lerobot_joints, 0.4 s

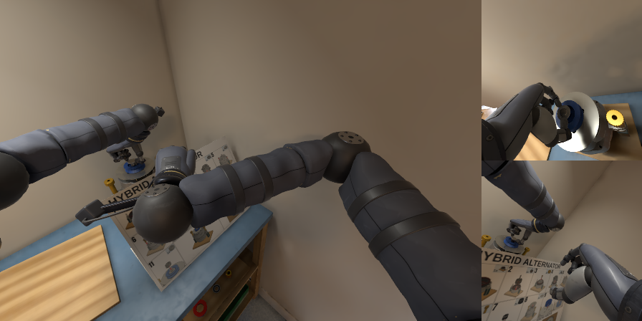R joints 93 3 -88 115 22 -105 94, 496 111 315, 57 7 -82, 81 9 57, 32, tips 15 14 124, 15 79 126, 6 44 74, -10 40 66, -21 39 59. L joints 97 25 -105 57 62 -94 104, 701 315 208, 2 8 -100, -30 -95 -8, 15, tips 17 -26 107, 17 -67 108, 6 -45 62, -10 -43 56, -22 -42 51. Torso joints 752. Base. Camera 137 -9 617, 79 -8 -60, -10 -99 0
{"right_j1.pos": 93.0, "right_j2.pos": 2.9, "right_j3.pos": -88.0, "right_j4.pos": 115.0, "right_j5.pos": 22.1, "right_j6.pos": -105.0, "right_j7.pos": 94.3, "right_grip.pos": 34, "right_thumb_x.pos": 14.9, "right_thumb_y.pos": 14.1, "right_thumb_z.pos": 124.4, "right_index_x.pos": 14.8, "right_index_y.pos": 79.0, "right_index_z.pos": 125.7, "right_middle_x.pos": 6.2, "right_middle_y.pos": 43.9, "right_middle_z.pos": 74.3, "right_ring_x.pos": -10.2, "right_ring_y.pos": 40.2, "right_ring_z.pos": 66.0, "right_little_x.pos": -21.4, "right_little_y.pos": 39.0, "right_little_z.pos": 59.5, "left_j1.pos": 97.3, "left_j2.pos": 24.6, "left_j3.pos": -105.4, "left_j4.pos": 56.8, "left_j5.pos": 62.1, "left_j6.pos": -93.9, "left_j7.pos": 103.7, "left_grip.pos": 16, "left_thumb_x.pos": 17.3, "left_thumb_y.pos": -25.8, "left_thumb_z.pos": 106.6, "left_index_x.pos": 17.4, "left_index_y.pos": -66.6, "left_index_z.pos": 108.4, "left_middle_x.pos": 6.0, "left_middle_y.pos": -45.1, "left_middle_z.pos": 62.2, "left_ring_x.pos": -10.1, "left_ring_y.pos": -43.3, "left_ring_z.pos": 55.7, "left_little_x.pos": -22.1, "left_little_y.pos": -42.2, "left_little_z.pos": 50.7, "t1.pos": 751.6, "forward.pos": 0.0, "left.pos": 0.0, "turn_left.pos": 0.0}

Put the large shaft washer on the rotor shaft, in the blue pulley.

{"right_j1.pos": 93.0, "right_j2.pos": 2.9, "right_j3.pos": -88.0, "right_j4.pos": 114.9, "right_j5.pos": 22.1, "right_j6.pos": -104.9, "right_j7.pos": 94.3, "right_grip.pos": 33, "right_thumb_x.pos": 14.8, "right_thumb_y.pos": 14.3, "right_thumb_z.pos": 124.4, "right_index_x.pos": 14.9, "right_index_y.pos": 78.9, "right_index_z.pos": 125.7, "right_middle_x.pos": 6.3, "right_middle_y.pos": 43.9, "right_middle_z.pos": 74.3, "right_ring_x.pos": -9.7, "right_ring_y.pos": 40.0, "right_ring_z.pos": 66.5, "right_little_x.pos": -21.0, "right_little_y.pos": 39.0, "right_little_z.pos": 59.0, "left_j1.pos": 96.8, "left_j2.pos": 24.6, "left_j3.pos": -105.4, "left_j4.pos": 56.5, "left_j5.pos": 62.0, "left_j6.pos": -93.5, "left_j7.pos": 103.9, "left_grip.pos": 0, "left_thumb_x.pos": 17.3, "left_thumb_y.pos": -29.1, "left_thumb_z.pos": 104.7, "left_index_x.pos": 18.3, "left_index_y.pos": -61.3, "left_index_z.pos": 106.5, "left_middle_x.pos": 6.0, "left_middle_y.pos": -44.4, "left_middle_z.pos": 63.0, "left_ring_x.pos": -10.2, "left_ring_y.pos": -43.5, "left_ring_z.pos": 55.6, "left_little_x.pos": -21.7, "left_little_y.pos": -42.2, "left_little_z.pos": 50.6, "t1.pos": 751.5, "forward.pos": 0.0, "left.pos": 0.0, "turn_left.pos": 0.0}
